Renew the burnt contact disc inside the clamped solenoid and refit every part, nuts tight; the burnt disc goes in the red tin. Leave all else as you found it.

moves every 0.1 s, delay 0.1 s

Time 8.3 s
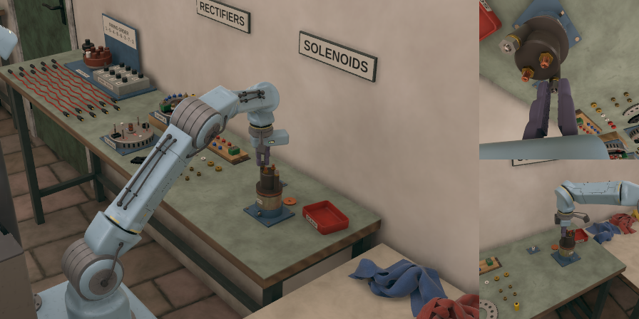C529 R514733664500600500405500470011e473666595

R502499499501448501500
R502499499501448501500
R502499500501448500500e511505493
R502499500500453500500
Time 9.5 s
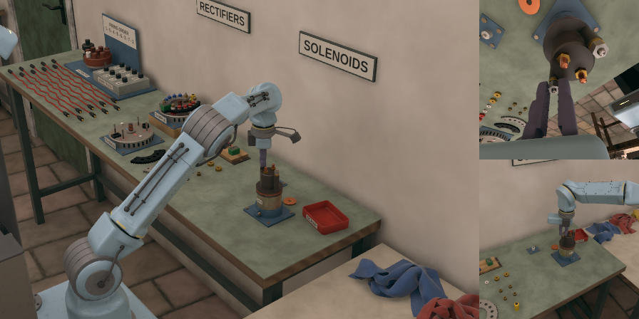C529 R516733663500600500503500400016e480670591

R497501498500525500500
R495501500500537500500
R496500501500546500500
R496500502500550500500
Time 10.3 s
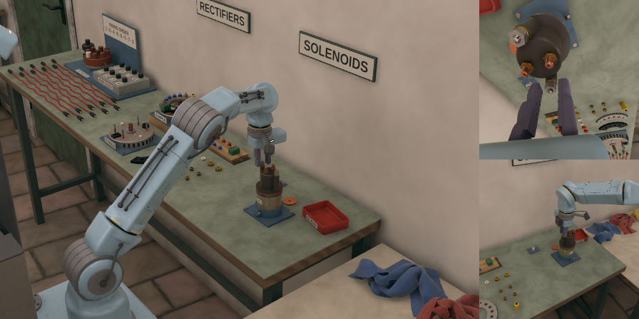C529 R513733663500600500408500462022e475666593

R499500505500554500500
R500500505500553500500
R502499505500553499500
R503500504500554499500
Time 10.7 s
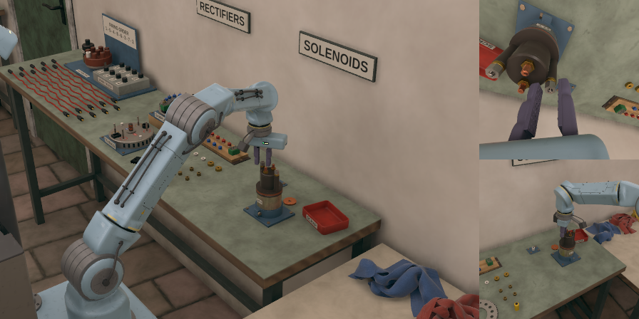C529 R513733666500600500409500541022e471665597

R503500504500554500500
R504500503500554500500e497504509
R505500502500555500500
R506500501500555500500
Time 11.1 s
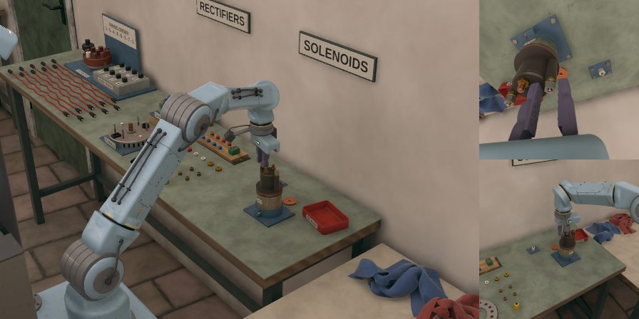C529 R514733667500600500466500594022e468666602

R505500500500556500500
R505501499500556500500
R504500498500555500500
R504500497500556500500
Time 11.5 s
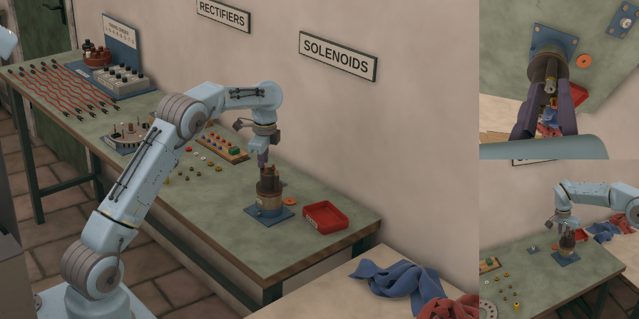C529 R517733667500600500548500588022e465667605

R503500496500555500500
R503500495500556500500
R502500495500555500500
R501500495500555500500
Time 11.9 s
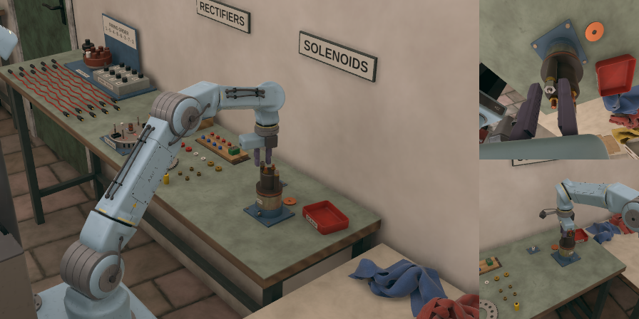C529 R518733665500600500597500524022e461667609

R500500495500550499500e492497504
R499500496500539499500
R499500497500527500500
R499500499500513500500
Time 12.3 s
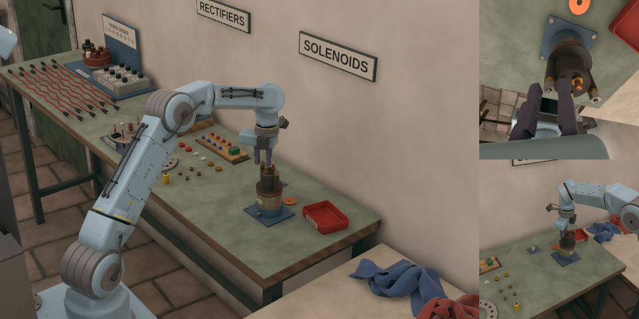C529 R518733663500600500591500459022e458666611

R500500500500503500500
hold
hold
R497500502500500500487
R496500503500498500500
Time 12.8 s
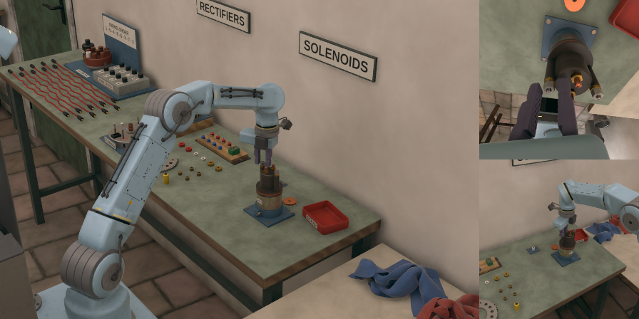C529 R518733663500600500588500453022e457666611

R497500502500487500500
R500500501500474500500
R500500501500461500495
R500500502500450500500
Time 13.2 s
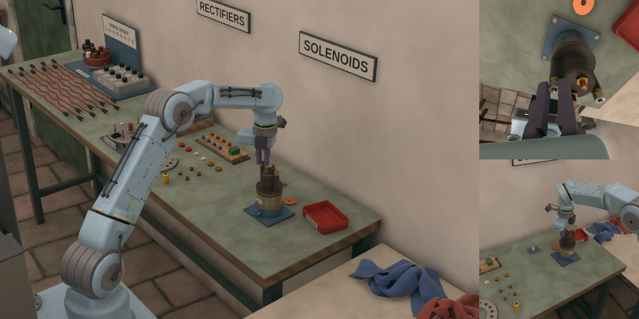C529 R517733664500600500596500471012e457666610

R500500502500445501500
R500500502500446501500
R499500502500445500500
R499500501500444500500
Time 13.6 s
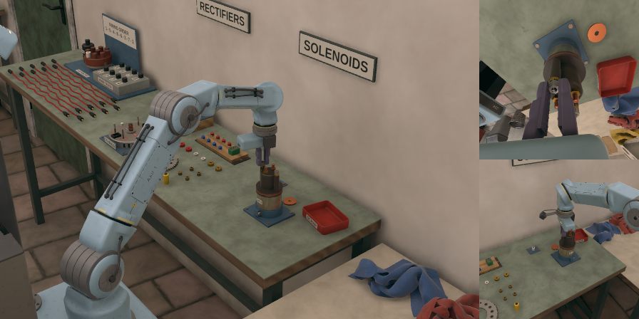C529 R517733665500600500589500546011e461666607

R499500501500444500500
R498500501500445500500
R498500500500445500500
R498500500500445500500e510500490
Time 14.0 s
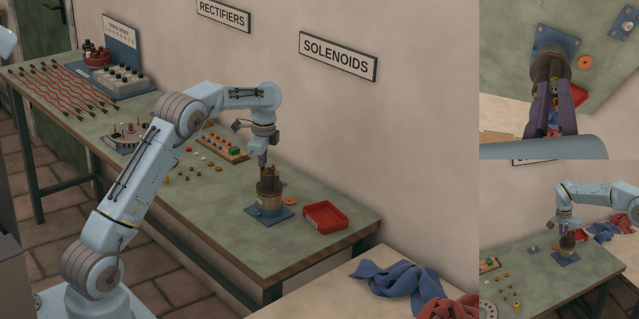C529 R516733666500600500525500597011e465666604

R498500499500445500500
R499500499500444500500
R499500498500446500500
R499500498500447500500
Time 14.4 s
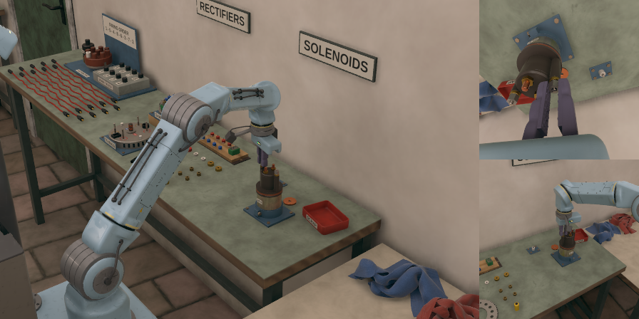C529 R514733666500600500446500584011e469666600

R500500498500447500500
R500500498500446500500
R500500498500448500500
R501500498500447500500
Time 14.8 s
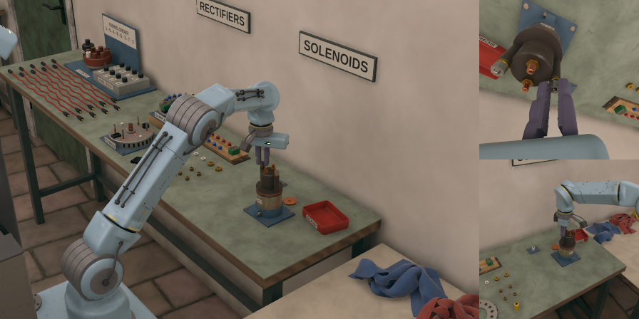C529 R514733665500600500402500520011e472666597

R501500498500447501500
R501500498500448501500e512504491
R502500498500448500500
R502500498500448501500
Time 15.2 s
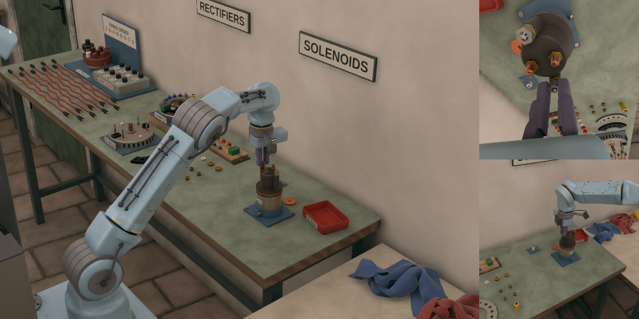C529 R514733664500600500417500444011e476667593

R502500499500449501500
R502500499500453501500
R502500499500461500500
R501500500500471500500
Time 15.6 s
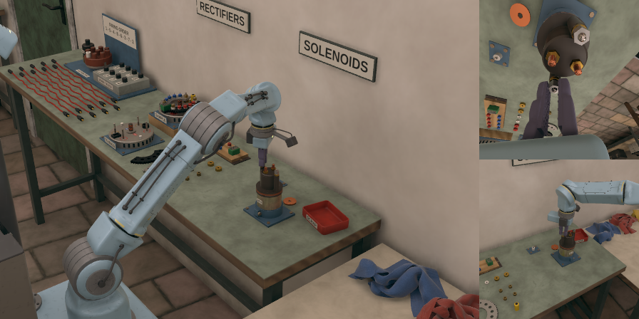C529 R515733663500600500477500403011e479669591

R501500500500486501500
hold
R500500500500500500500
hold
